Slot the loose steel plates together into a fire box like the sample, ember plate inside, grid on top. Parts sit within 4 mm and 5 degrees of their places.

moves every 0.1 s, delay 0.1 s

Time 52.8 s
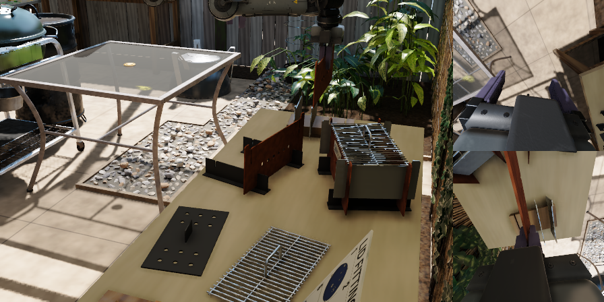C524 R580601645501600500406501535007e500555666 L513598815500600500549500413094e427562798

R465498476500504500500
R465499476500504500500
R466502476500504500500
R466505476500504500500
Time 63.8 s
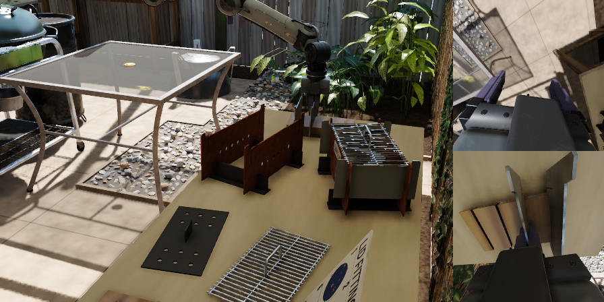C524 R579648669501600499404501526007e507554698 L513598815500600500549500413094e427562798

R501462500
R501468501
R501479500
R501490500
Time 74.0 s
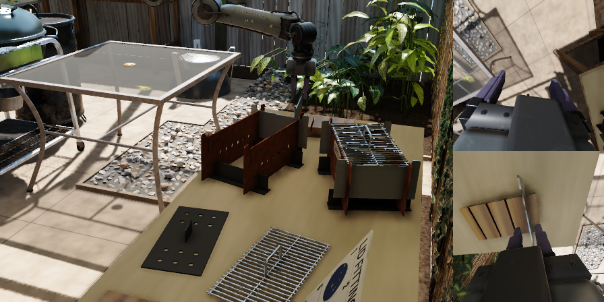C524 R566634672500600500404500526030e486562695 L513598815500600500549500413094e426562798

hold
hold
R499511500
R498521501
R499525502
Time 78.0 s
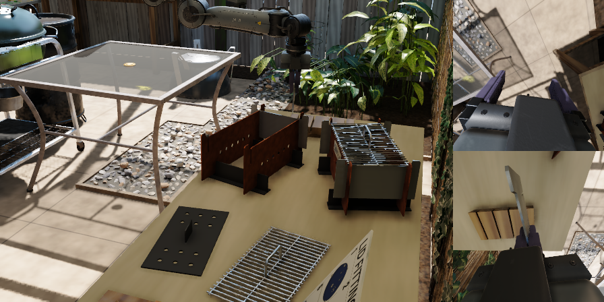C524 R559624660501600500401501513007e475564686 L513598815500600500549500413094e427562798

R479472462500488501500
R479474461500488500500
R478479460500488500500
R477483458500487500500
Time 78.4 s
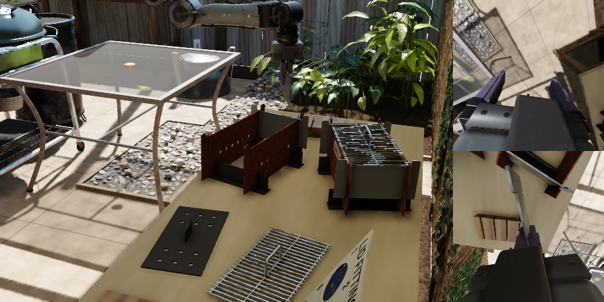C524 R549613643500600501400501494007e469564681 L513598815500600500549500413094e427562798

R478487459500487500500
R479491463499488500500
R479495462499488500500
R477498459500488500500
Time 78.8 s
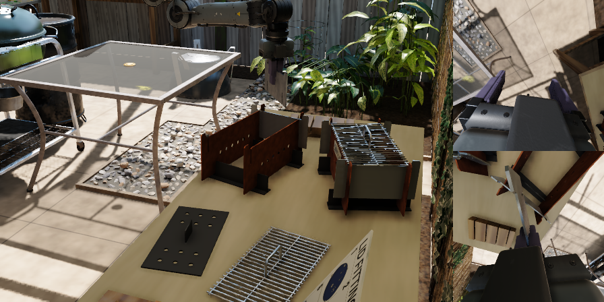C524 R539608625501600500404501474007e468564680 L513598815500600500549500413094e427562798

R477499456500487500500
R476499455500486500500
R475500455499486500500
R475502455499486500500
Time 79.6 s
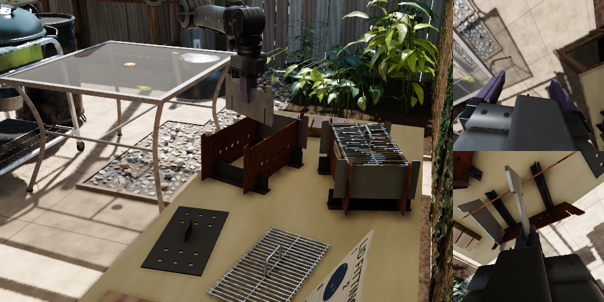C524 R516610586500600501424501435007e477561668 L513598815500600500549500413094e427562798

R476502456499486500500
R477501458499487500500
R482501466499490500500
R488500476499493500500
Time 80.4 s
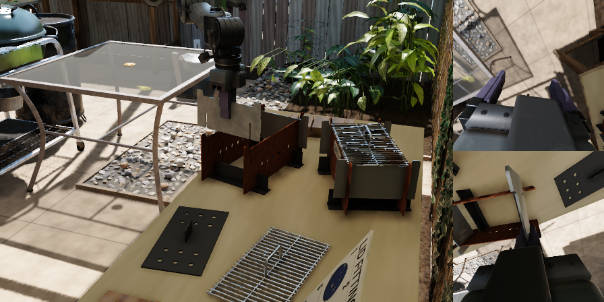C524 R503612563500600501443500418007e479554649 L513598815500600500549500413094e426562798

hold
hold
hold
R501507499499500499500
R502515499
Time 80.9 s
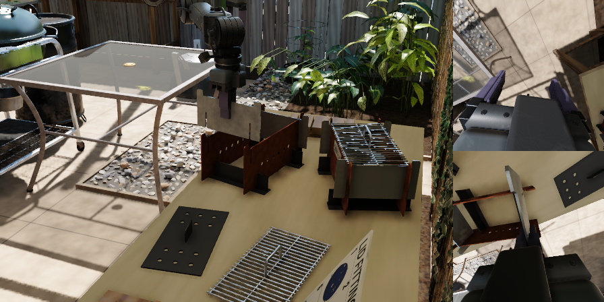C524 R503612562500600500443500418007e479554649 L513598815500600500549500413094e427562798

R502516501
R501512500
R500512499
R500514499
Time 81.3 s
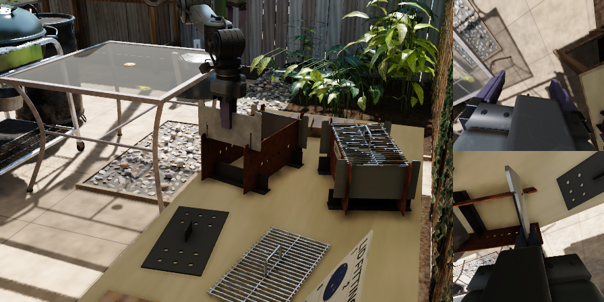C524 R504620562500600500443500418007e479554649 L513598815500600500549500413094e427562798

R501518500
R501521500
R500522499
R500522499
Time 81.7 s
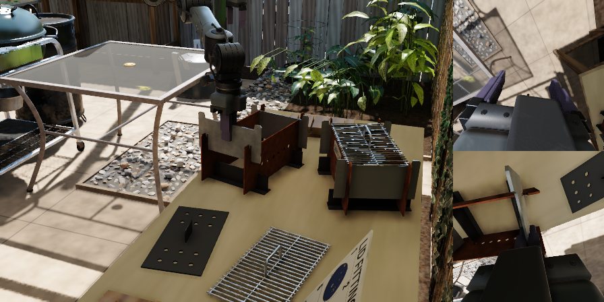C524 R504629563500600500443500418007e479553647 L513598815500600500549500413094e427562798

R500522500
R500521500
R500515500
R500510500
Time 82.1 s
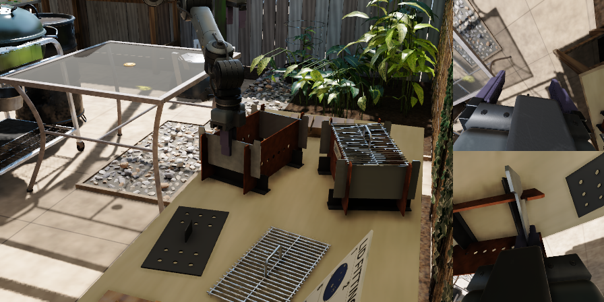C524 R504639562500600500443500418007e480551644 L513598815500600500549500413094e427562798

hold
hold
R500500500
hold
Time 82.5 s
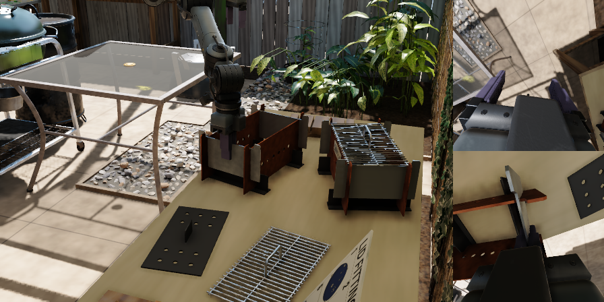C524 R504641562500600500443500418007e480550642 L513598815500600500549500413094e427562798

hold
R500501500500500500523
hold
hold
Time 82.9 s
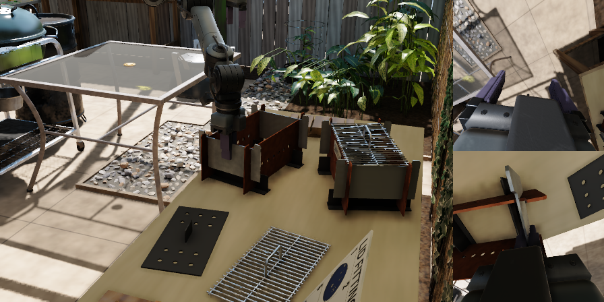C524 R504641562501600500443500418007e480550642 L513598815500600500549500413094e427562798

hold
hold
hold
R500498500
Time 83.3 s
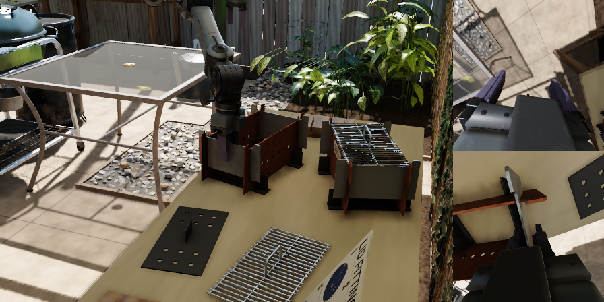C524 R504641562501600500443500418030e480550642 L513598815500600500549500413094e427562798

R500489500
R500479500
R500470500
R500466500
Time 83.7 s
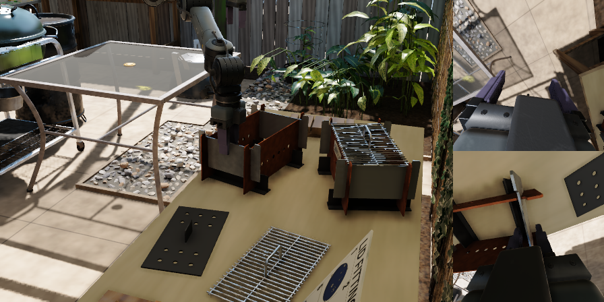C524 R504635562501600500443500418030e480552645 L513598815500600500549500413094e427562798

R500472500
R500481500
R500490500
hold
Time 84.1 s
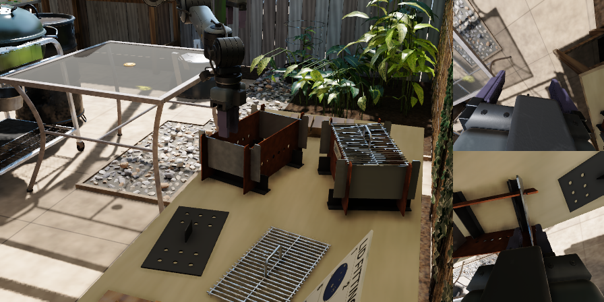C524 R504624562501600500443500418030e479554648 L513598815500600500549500413094e427562798

hold
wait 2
B498498499
B493493497
B485486494
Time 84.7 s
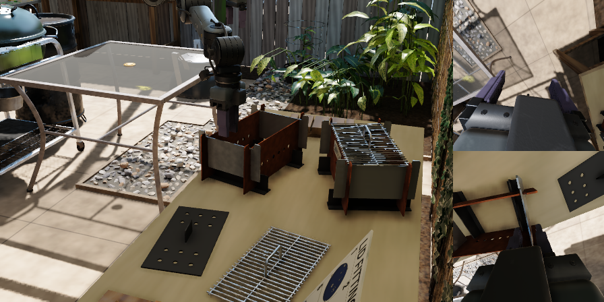C524 R503624562501600500443500418030e479554648 L514597815500600500549500413094e426562797

B477478491
B470471488
B464466485
B460462483
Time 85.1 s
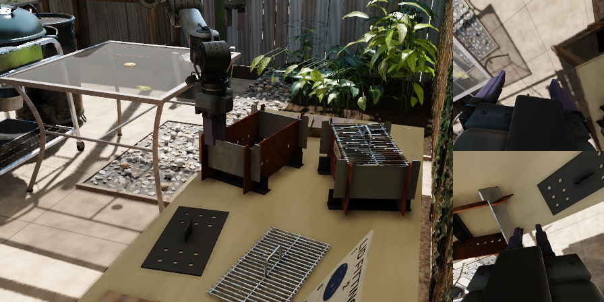C524 R493624544501600500440500420030e472554634 L511598797500600500546500411094e424562785

B456459482
B454457482
B453456481
B453456481
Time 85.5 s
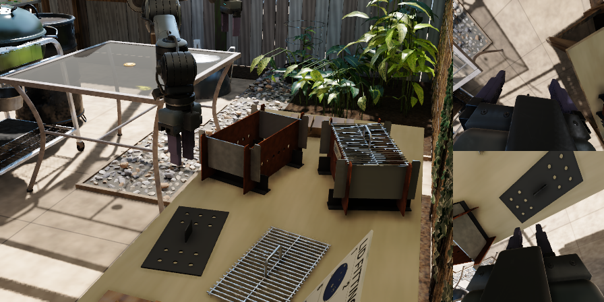C524 R474623515500600500436500423030e459554607 L506598766500600500541500409094e419562760

B455458482
B459461483
B463465485
B469471487
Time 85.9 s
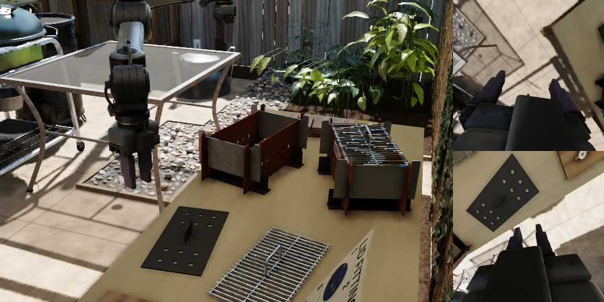C524 R453623487501600500431500427030e443554579 L500598736500600500536500407094e412562734

B475477490
B483483493
B490490496
hold
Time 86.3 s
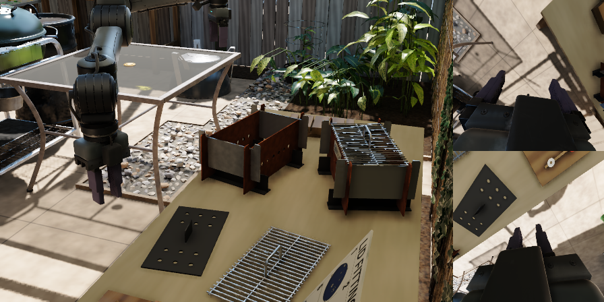C524 R442623473500600500429500429030e433554563 L495598720500600500534500406094e407562720

hold
hold
hold
hold
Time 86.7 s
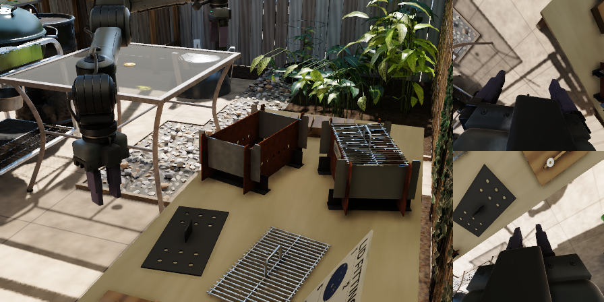C524 R442624473501600500429500429030e432554562 L495598721500600500534500406094e407562719

hold
hold
R505503503500504500500
R511507507500508500500
R517511512500512500500
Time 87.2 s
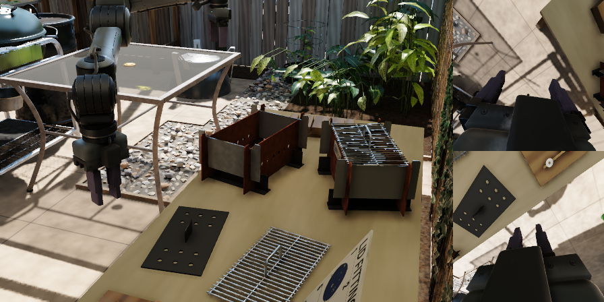C524 R442624473500600500428500431030e433554562 L495598720500600500533500406094e407562718

R519513514500515500500
R521514515500516500500
R522514515500517500500
R522514515500517500500
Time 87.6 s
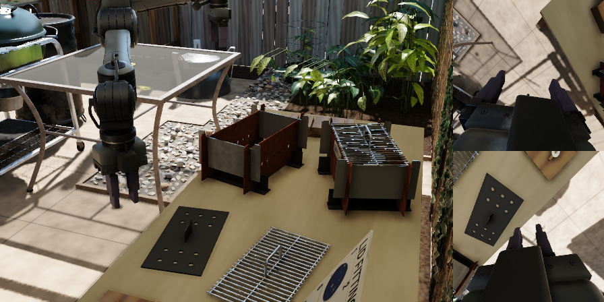C524 R451629479500600500415500448030e436556567 L495598720500600500533500406094e407562718

R522514515500516500500
R522514515500517500500
R522515516500517500500
R522515516500516500500
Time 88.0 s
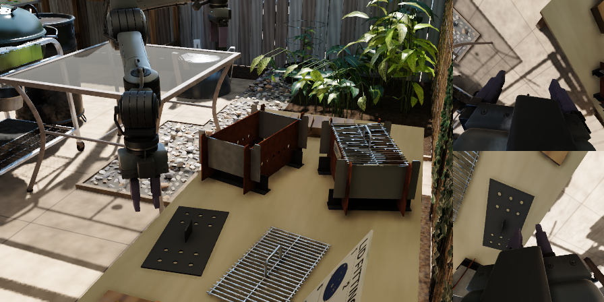C524 R461636486500600500404500472030e441557571 L495598720500600500533500406094e407562718

R522514515500516500500
R523513515500517500500
R522513515500517500500
R521514515501516500500
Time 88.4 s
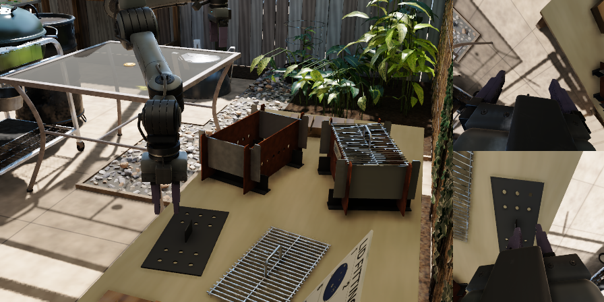C524 R471642493500600500400500498030e447557574 L495598720500600500533500406094e407562719

R519512513500514500500
R515508509500510500500
R509506507500507500500
R504503503
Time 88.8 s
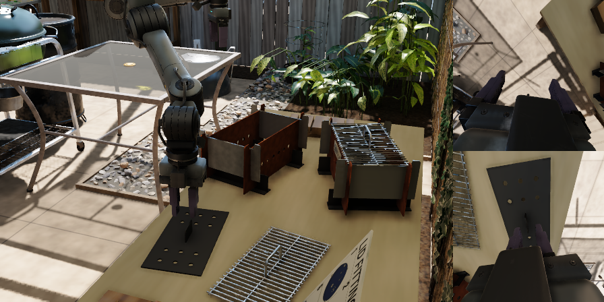C524 R479648499500600500402500519030e453556575 L495598720500600500533500406094e407562718

R501501501500501500500
hold
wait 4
R500501501
hold
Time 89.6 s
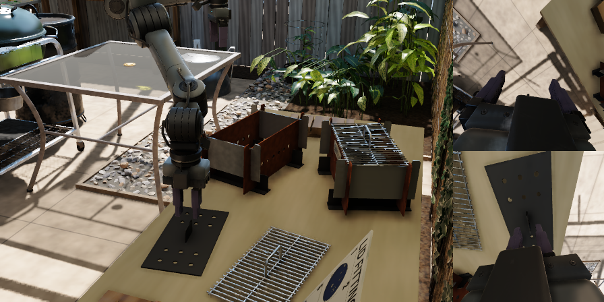C524 R480648499500600500403500523030e454555575 L495598720500600500533500406094e407562718

hold
hold
R500507500
R500515500
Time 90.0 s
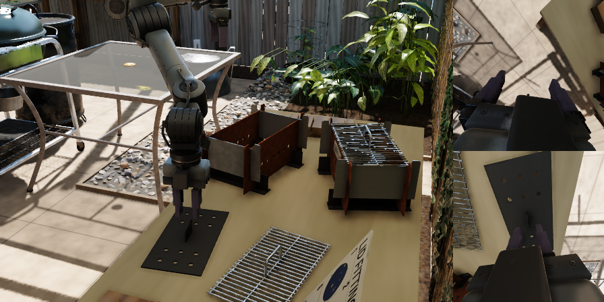C524 R480649499500600500403500522030e454555575 L495598720500600500533500406094e407562718

R500519500500501500500
R500519499
R500517500500500500500
R500512500
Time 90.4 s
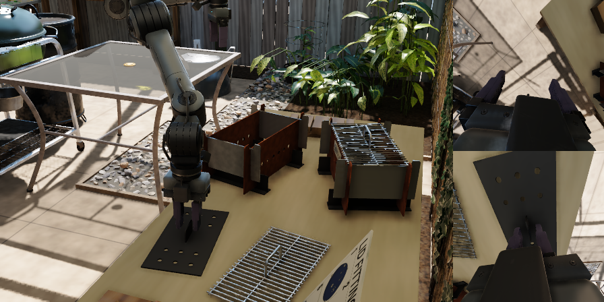C524 R480657500500600500403500523030e456553570 L495598720500600500533500406094e407562718

R501506500
R500502500
hold
R500500500500500500470
hold
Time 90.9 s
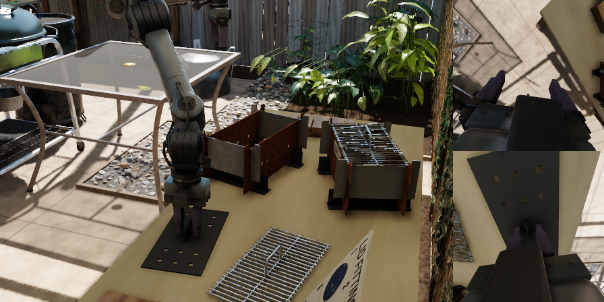C524 R480660500500600500403500523030e456551567 L495598720500600500533500406094e407562718

hold
hold
hold
hold
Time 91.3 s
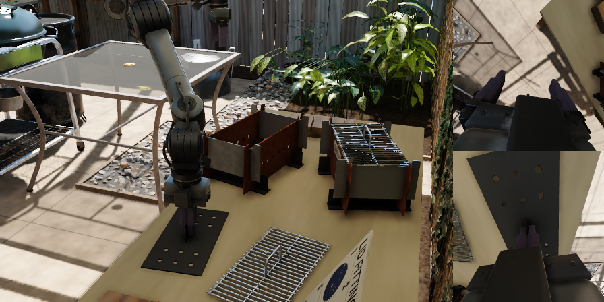C524 R480660500500600500403500523003e456551567 L495598720500600500533500406094e407562718

hold
hold
R500489499
R499477499
R501465498
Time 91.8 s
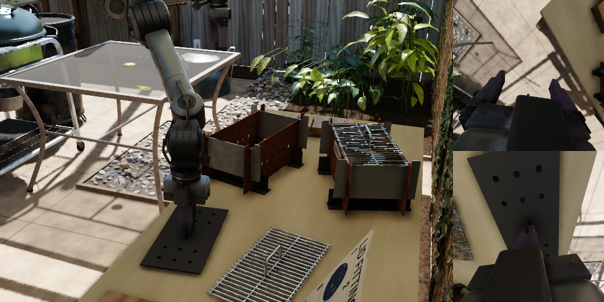C524 R480657500500600501403500523003e456552568 L495598721500600500533500406094e407562718

R502458498
R502464498
R501477498
R501488498
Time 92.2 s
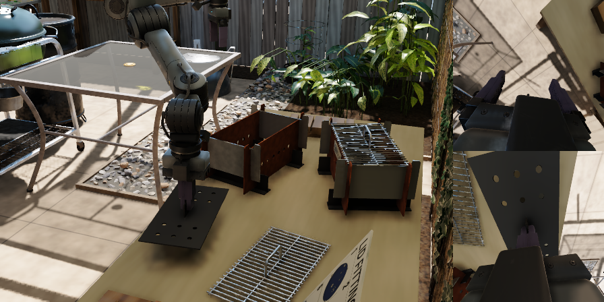C524 R480643500500600500403500523003e453556577 L495598721500600500533500406094e407562718

hold
hold
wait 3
R501497498
hold
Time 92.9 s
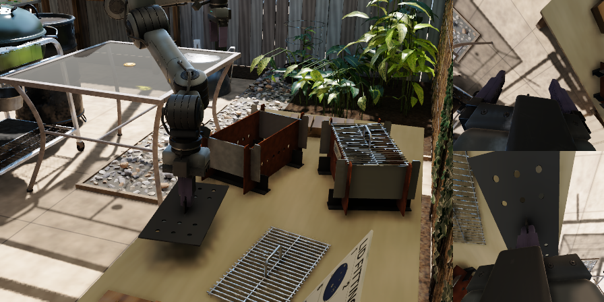C524 R480641500500600500403500523003e453557578 L495598721500600500533500406094e407562718

hold
hold
R503488504
R506477511500501500500
R509468518500503500500
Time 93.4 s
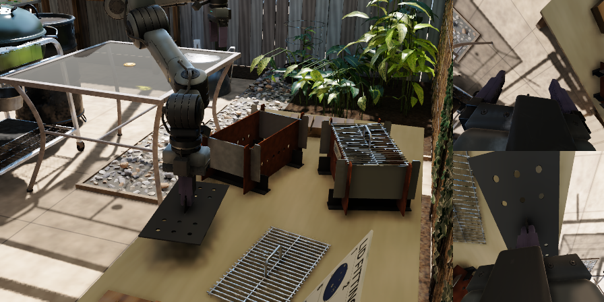C524 R481640500500600500403500523003e452557579 L495598720500600500533500406094e407562718

R511462523500503500500
R514460526500503500500
R515463528500503500500
R517473535500504500500
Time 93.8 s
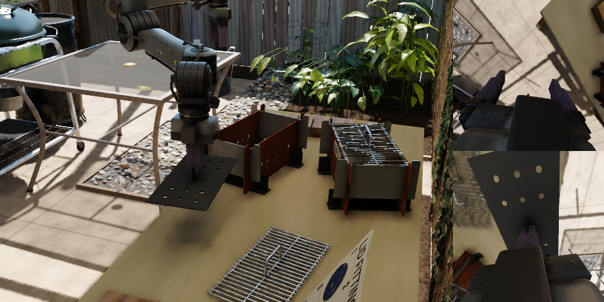C524 R486624510500600500404500528003e444561584 L495598721500600500533500406094e407562718

R519483541501505500500
R521492545501505500500
R522496544500505500500
R522498545500505499500
